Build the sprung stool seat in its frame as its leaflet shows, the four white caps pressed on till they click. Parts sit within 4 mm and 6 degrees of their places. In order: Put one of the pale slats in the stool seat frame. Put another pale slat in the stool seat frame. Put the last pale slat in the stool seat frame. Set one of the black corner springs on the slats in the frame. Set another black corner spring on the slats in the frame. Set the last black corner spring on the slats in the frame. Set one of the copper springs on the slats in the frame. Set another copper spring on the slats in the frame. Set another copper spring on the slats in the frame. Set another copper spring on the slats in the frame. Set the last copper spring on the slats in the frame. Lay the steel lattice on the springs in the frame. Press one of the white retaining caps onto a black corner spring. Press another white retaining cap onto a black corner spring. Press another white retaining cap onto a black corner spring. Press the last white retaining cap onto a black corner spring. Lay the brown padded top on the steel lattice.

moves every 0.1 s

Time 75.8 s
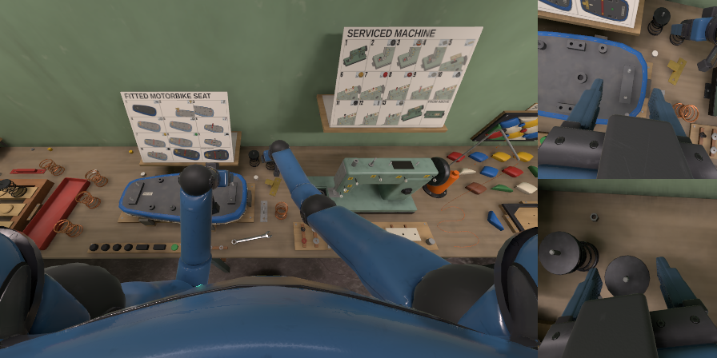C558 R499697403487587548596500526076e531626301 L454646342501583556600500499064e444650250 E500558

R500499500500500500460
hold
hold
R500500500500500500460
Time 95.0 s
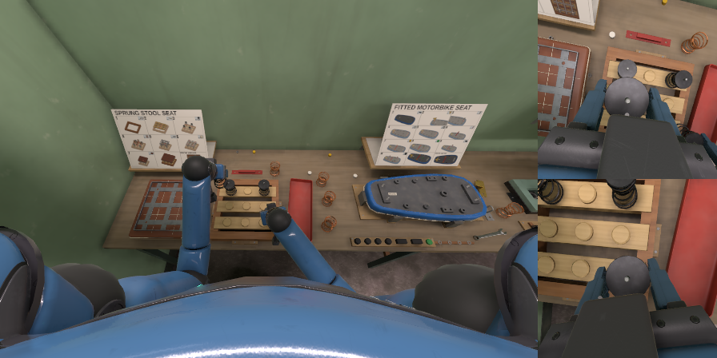C558 R495698329488586549597499525054e553650239 L446661355500587550600500500055e443650256 E500558

R480517498
R490510500
hold
hold
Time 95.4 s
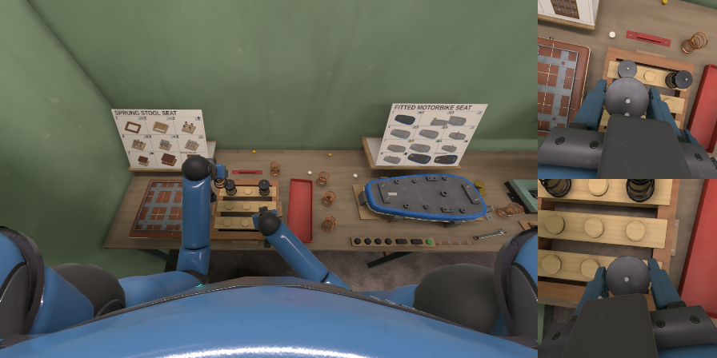C558 R489703329487586549597500526054e551651241 L446661355500587550600500500055e443650256 E500558

hold
R500499499500501500500
hold
R500503500
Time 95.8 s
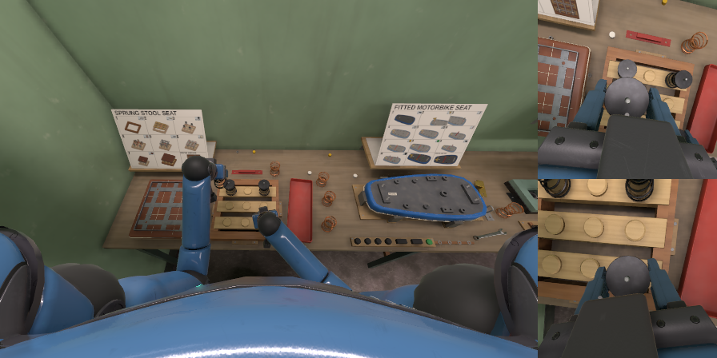C558 R489703329488587549597500525054e551651242 L446661355500587550600500500055e443650256 E500558

R500509499
R500512499500499500500
R500512499
R500508499500500500510
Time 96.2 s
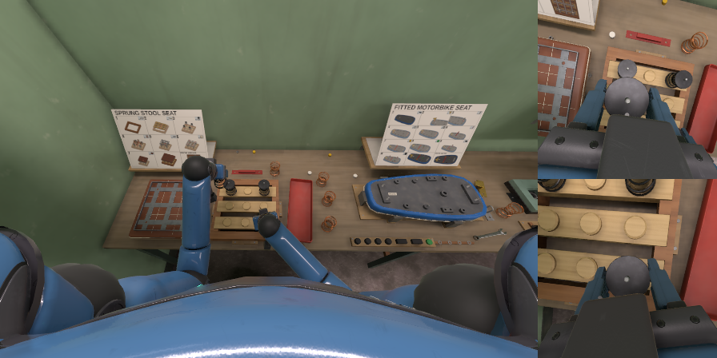C558 R489708329487587548597500526054e551651242 L446661355500587550600500500055e443650256 E500558

R500503499
hold
hold
hold
hold
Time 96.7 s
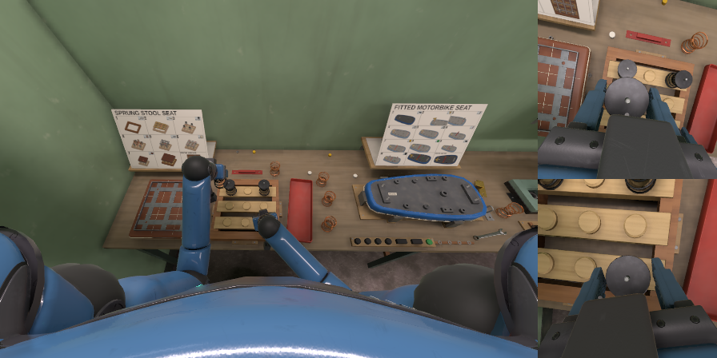C558 R489709328487587548597500525064e551651242 L446661355500587550600500500055e443649256 E500558

R500492500 L500506495
R500480500499500500500 L500517487
R508474499496500499500 L501528479
R523474498492500499500 L501536473
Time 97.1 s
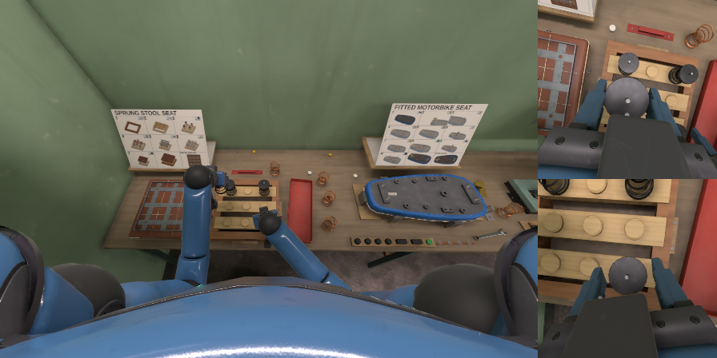C558 R491701328488588546597500525064e551651241 L447668350500587550600500500055e443650247 E500558

R537483497490500498512 L501541469
R545495497489500497500 L501543469500501500500
R549504498489500497500 L501544471
R550507498490501498500 L501544472
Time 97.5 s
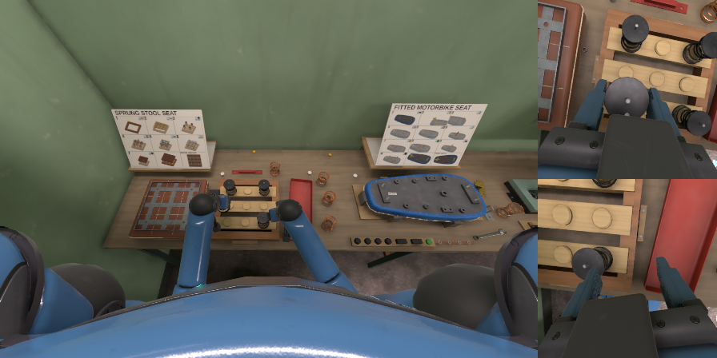C558 R509698328490594531597501526076e552650239 L447688337500587550600500499055e442650229 E500558

R550508498490501497500 L501539476
R550508498490500497500 L500532483
R550507498491500497500 L500521491
R551507498492500497500
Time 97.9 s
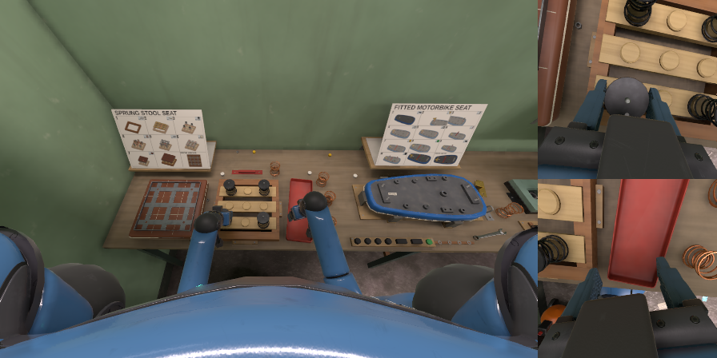C558 R532701327493598517597502525076e551650238 L447702329500587550600500499055e441648220 E500558

R551507498492500497500 L500501499
R551506498493501497500
R550506499494501497500
R550506499494500496500
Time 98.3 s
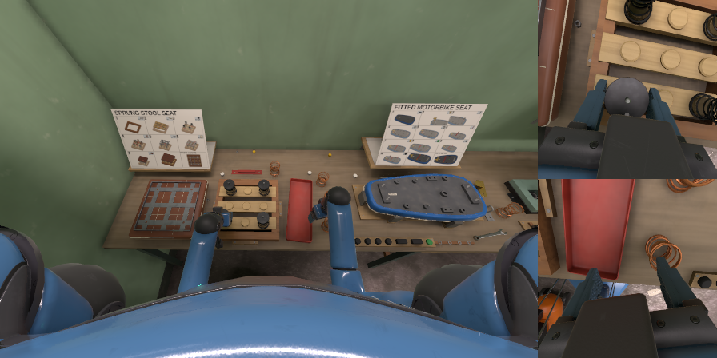C558 R554703326496600507597502525076e550651242 L447703329500587550600500499055e441648220 E500558

R543508498494500497500
R531512498495500498500
R519511500497500498500
hold
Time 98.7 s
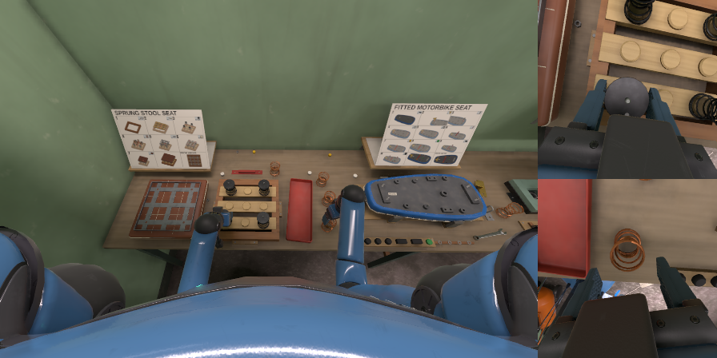C558 R568708325499600500597501525076e551650247 L447703329500587550600500499055e441648220 E500558

L500499500
hold
R500500499
hold
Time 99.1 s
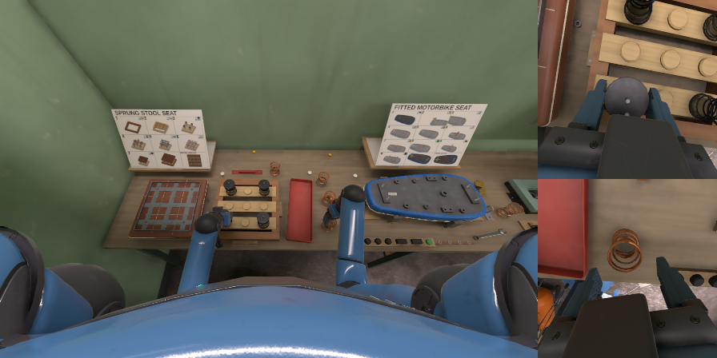C558 R568708325500600500597500525076e552650247 L447702329500587550600500499055e441648220 E500558

hold
R500500500
hold
hold
R498508501 L500506500
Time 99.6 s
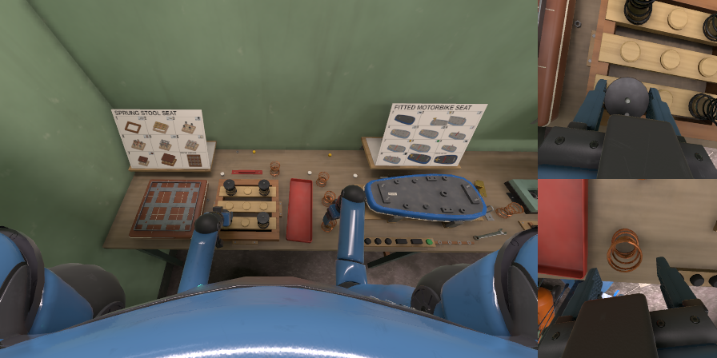C558 R568708325500600500597500525076e551650247 L447703329500587550600500499055e441648220 E500558

R496517502 L500511501
R497520502 L500511501
R498519502 L500509501
R499517501 L500507500
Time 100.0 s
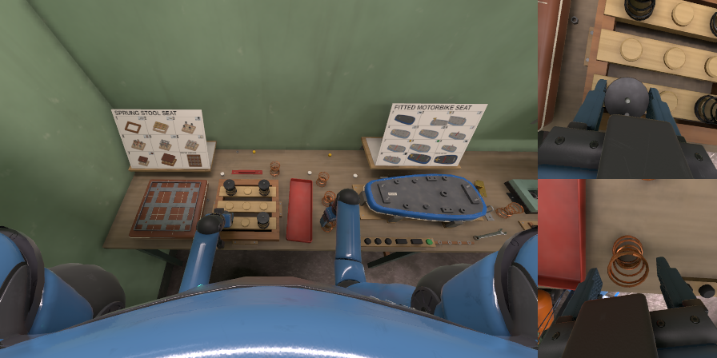C558 R567717326500600500597500525076e552650248 L447708329500587550600500499055e441648221 E500558

R500514500 L500506499
R500508499 L500504499
hold
R500500500
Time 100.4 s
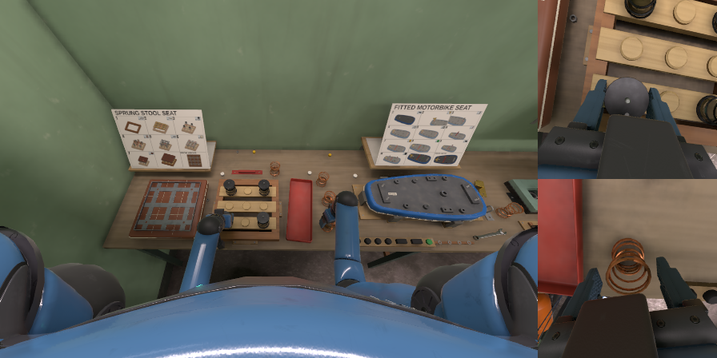C558 R567720326500600500597500525076e552650249 L447709329500587550600500500055e441648221 E500558

R500500501500500500460 L500501500500500500510
R500500500500500500460 L500501500500500500509
R500499500500500500460
R500499500500500500460
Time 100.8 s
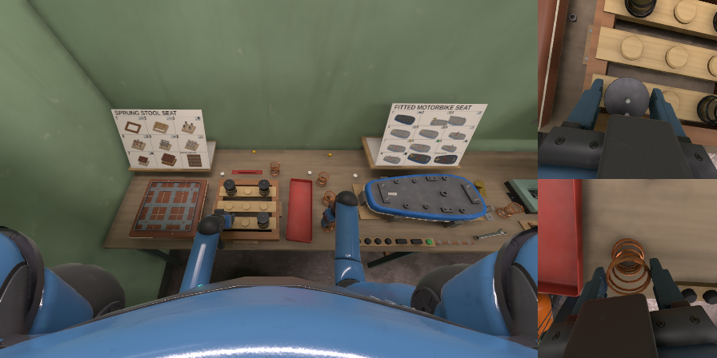C558 R567720326500600500597500525055e552650249 L447709329500587550600500500064e441648221 E500558

R500500500500500500460
R500500500500500500490
R500500500500500500490
R500500500500500500490
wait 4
R498487501 L500488496
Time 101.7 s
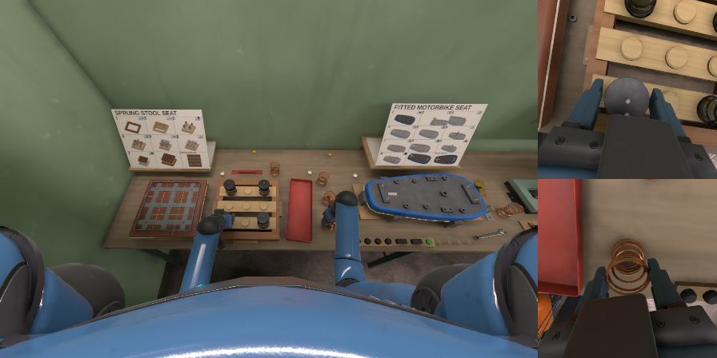C558 R567720326500600499597501525055e552650249 L447709329500587550600500500064e441648221 E500558

R493474503501500499500 L500477492498500500500
R479472507 L500473488492500500500
R466476512 L500473484486500500500
R458481516 L500477478484500500500
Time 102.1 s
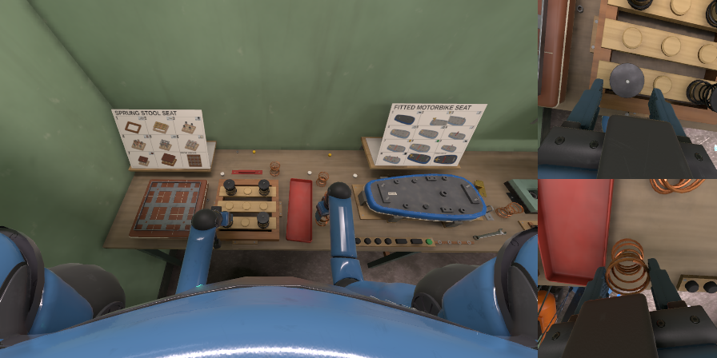C558 R556708331501600501597499525055e551650250 L447697323500593537600500500064e441648221 E500558

R455486517 L500482473483500500500
R454489516 L500488472485500500500
R453491514 L500492475488500500500
R452491513 L500496485492500500500
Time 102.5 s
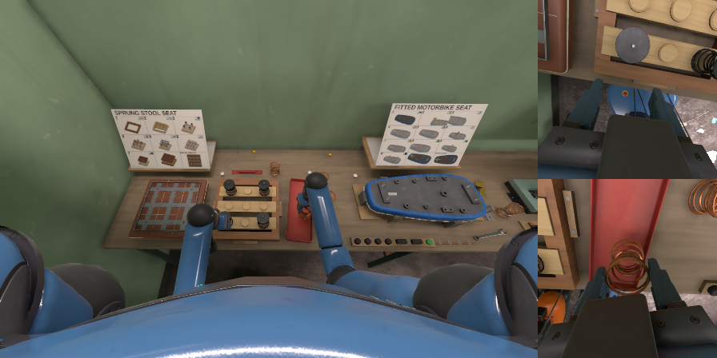C558 R535704337501600500597499525055e548649257 L447692311500598518600500500064e441648222 E500558

R452491512 L500499495
R452491512
R453492512
R452493511
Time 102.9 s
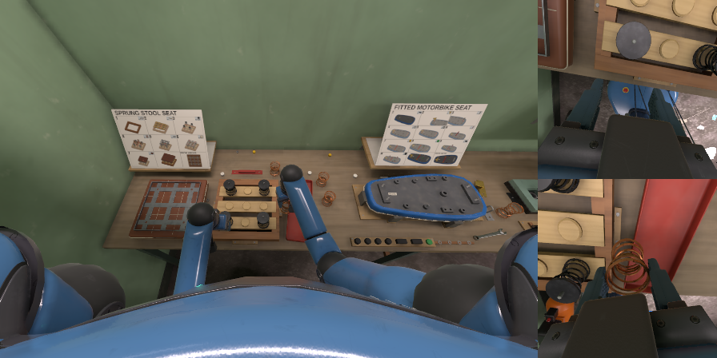C558 R514700342501600500597499525055e542647266 L447692311500599517600500500064e441648223 E500558

R452492510
R452492509
R452493508
R451494507
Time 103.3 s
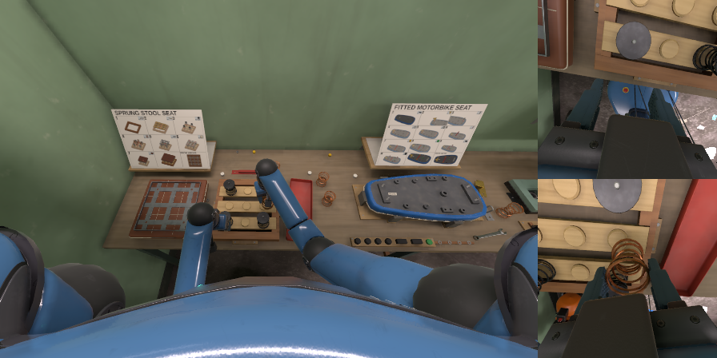C558 R492697346501600500597499525055e532642275 L447692311500599517600500500064e441648223 E500558

R451496506500500501500
R452501505
R455506505
R468514503
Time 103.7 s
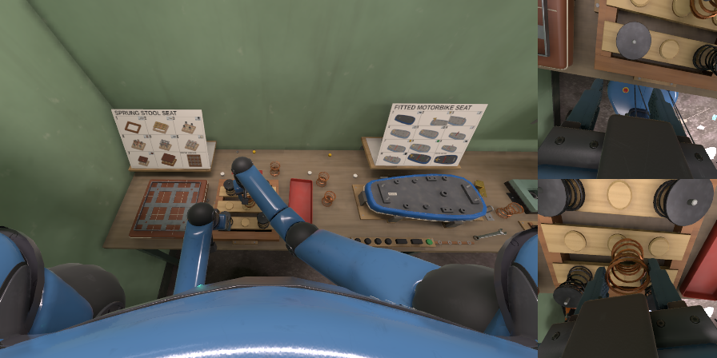C558 R471699348501600500597499525055e520635283 L447692311500599517600500500064e441648223 E500558

R483518501
R494512500
hold
R501500499
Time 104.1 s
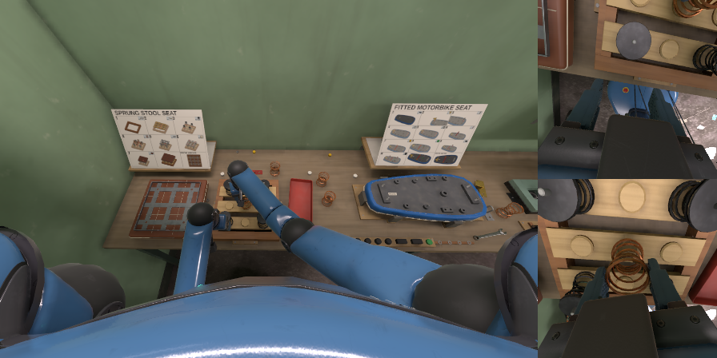C558 R468703348500600500597500525055e517632286 L447692311500599517600500500064e441648223 E500558

hold
hold
hold
L499500500
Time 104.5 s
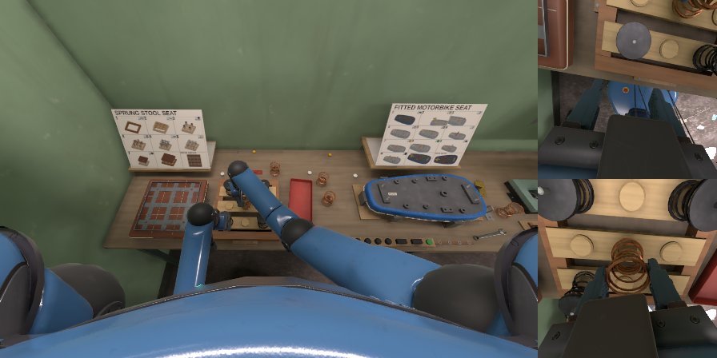C558 R469704348500600500597500525055e517632285 L447692311500599517600500500064e441648223 E500558

R500499501
hold
L500500499
hold
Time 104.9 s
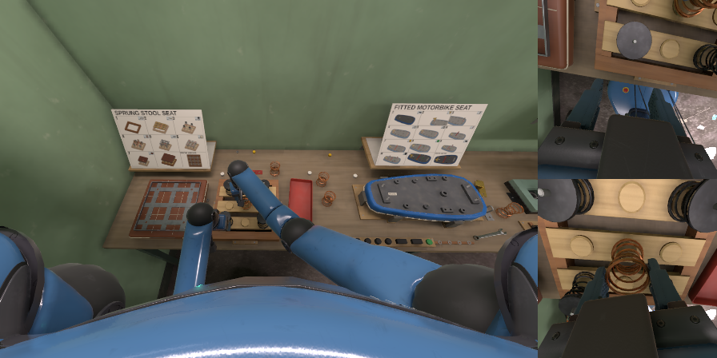C558 R469703348500600500597500525055e517632286 L447692311500599517600500500064e441648223 E500558

hold
R499505499
R499510499
R500509499
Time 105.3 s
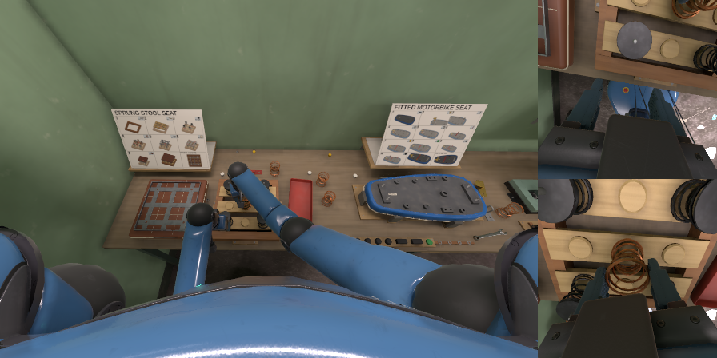C558 R468706348500600500597500525055e516632286 L447692311500599517600500500064e441648223 E500558

R500507499
R500507500
R500506500500500500510
R500504500500500500509
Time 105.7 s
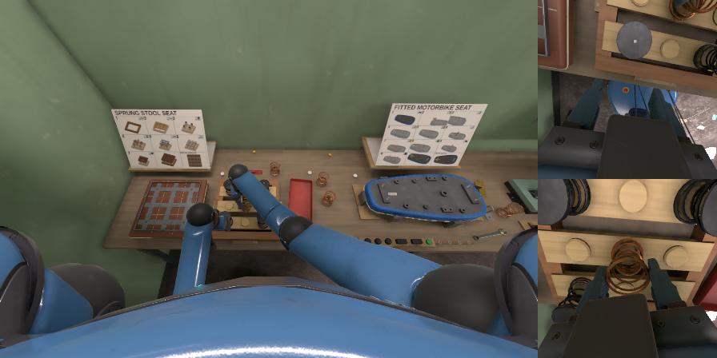C558 R468709348500600500597500525055e516631287 L447692311500599517600500500064e441648223 E500558

hold
hold
hold
hold
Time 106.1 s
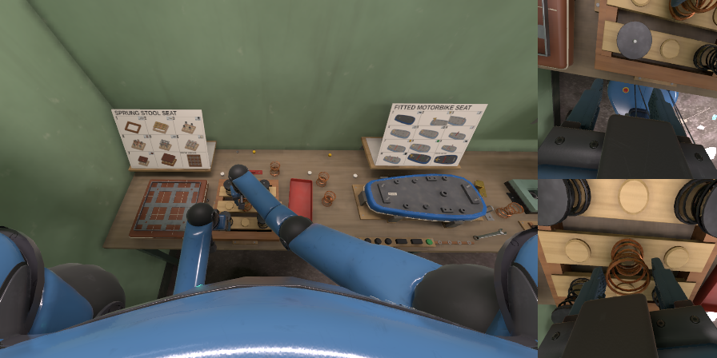C558 R468710348500600500597500525064e516631287 L447692311500599517600500500064e441648223 E500558

R500497500
R500484499500501500500
R503472499501503500500
R516469494502508500500
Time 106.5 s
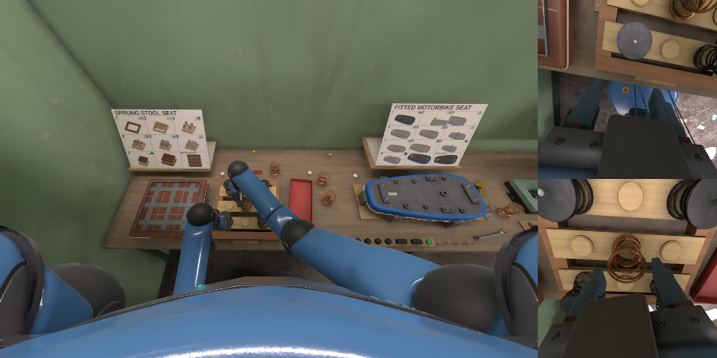C558 R470701348500600501598500521064e518633285 L447692311500599517600500500064e441648223 E500558

R532473487502513500500
R543483482502515500500
R549493481502516500500
R550499480502516500500
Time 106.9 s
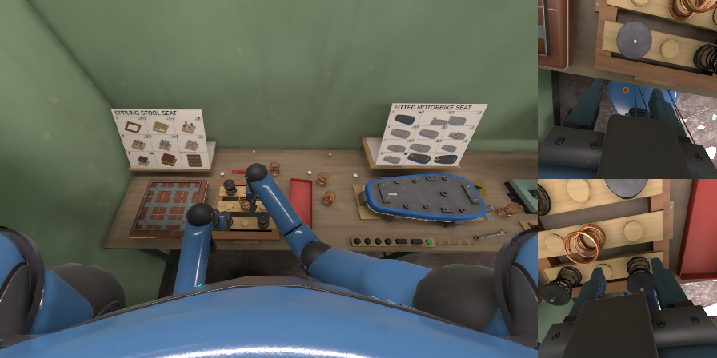C558 R488695340500600505600500499064e530643272 L447692311500599517600500500064e441648223 E500558

R550501480502515500500
R551502480502515499500
R551502480502516499500
R551501479502516499500
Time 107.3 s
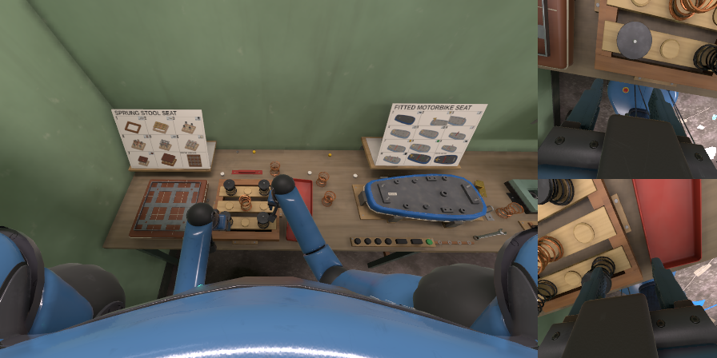C558 R511695331501600508597501475064e543649257 L447692311500599517600500500064e441648223 E500558

R550501479503516498500
R550500480503515498500
R550499480502515498500
R550498480502516498500
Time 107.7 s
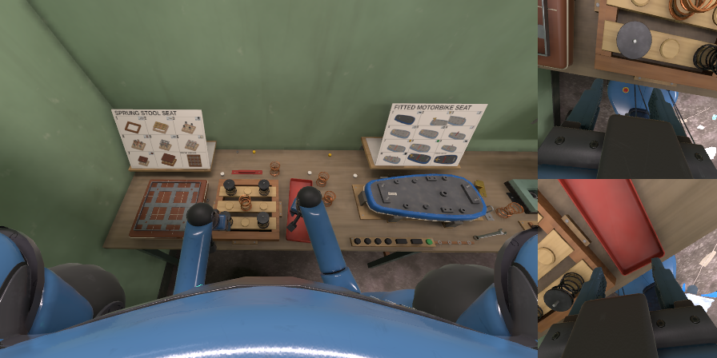C558 R533695322506599511588500453064e551651241 L447692311500599517600500500064e441648223 E500558

R550497480502516498500
R550496480502515498500
R548495480502514498500
R541495483501512498500
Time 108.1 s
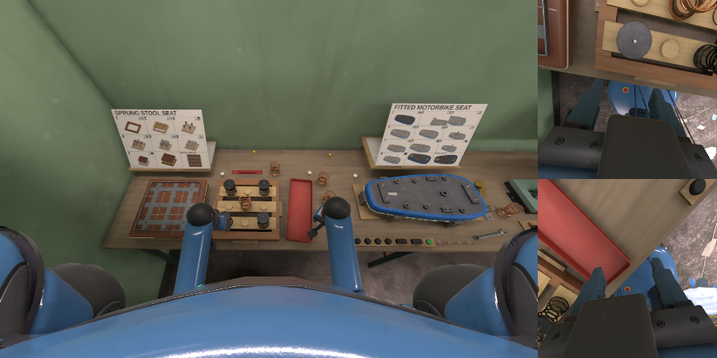C558 R555693313510599513576501434064e551649228 L447692311500599517600500500064e441648223 E500558

R531495488501510498500
R517497494
hold
hold
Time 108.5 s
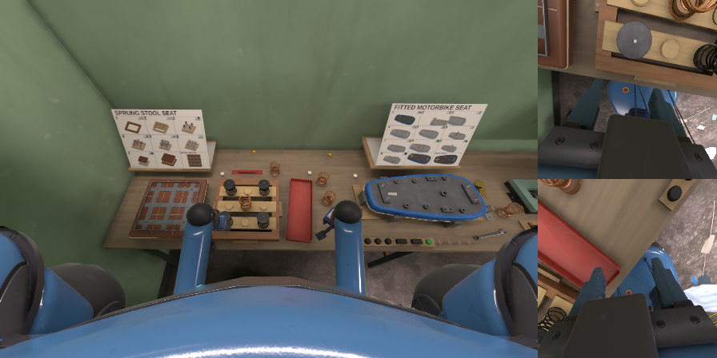C558 R561692311512598513571500430064e549649225 L447692311500599517600500500064e441648223 E500558

hold
hold
B502496500
B504488500
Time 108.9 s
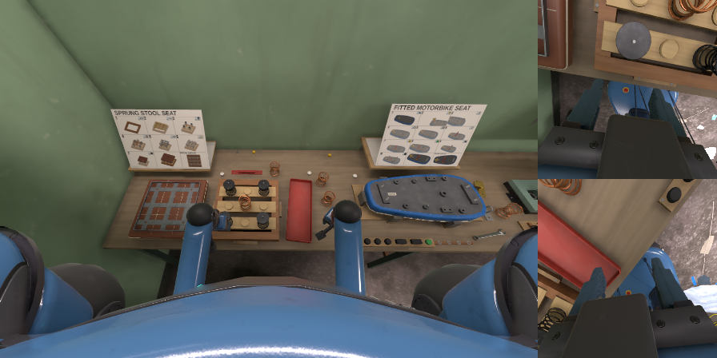C558 R561692311512598513571500430064e550649225 L448692311500599517600500500064e441648223 E500558

B507480500
B510472500
B513465500
B514458500
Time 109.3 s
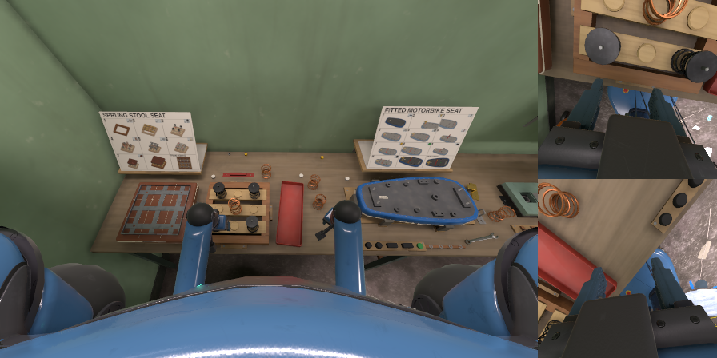C558 R561692311512598513571500430064e548649224 L447692311500599517600500500064e439648222 E500558

B516452499
B519447499
B521443500
B521440500
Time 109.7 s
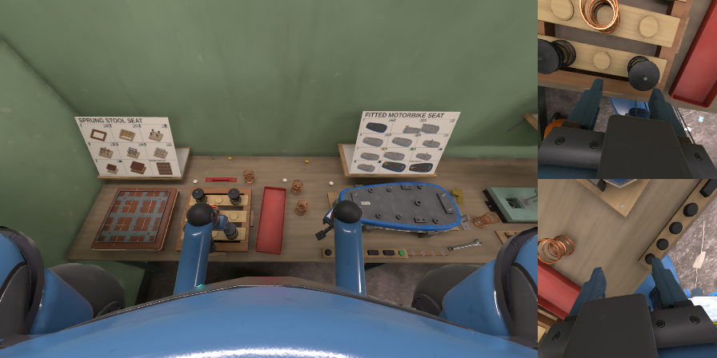C558 R561692311512598513571500430064e547649224 L447692311500599517600500500064e438648222 E500558

B522437500
B523436499
B523436499
B522437500
